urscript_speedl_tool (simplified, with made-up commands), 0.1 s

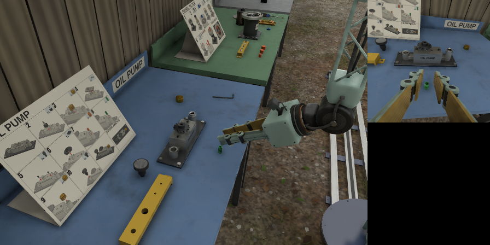R 143 616 745, -71 57 42, 51 0 86, 30. Camera 700, 0 60 80, 100 1 0

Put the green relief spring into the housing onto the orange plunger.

speedl(in_tool([-0.004, 0.001, 0.003, 0.00, 0.00, 0.00]), a=5)
rq_move(212)
